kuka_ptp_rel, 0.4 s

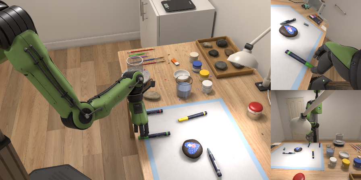R joints 2 26 87 -112 128, 334 -416 61, 3 4 -100, -70 -71 -5, 34, tips 15 23 124, 24 72 125, 6 72 125, -10 40 66. Torso joints 804. Camera -302 -896 980, 59 47 -66, 58 -81 -5

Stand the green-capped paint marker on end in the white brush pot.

PTP_REL {A1 1.12, A2 -1.65, A3 -7.77, A4 6.80, A5 0.37}
GRIP(28.7)
SET_index({index_x 0.0, index_y -1.5, index_z -0.5})
SET_middle({middle_x 0.0, middle_y -1.5, middle_z -0.5})
SET_ring({ring_x 0.2, ring_y 0.0, ring_z 1.0})
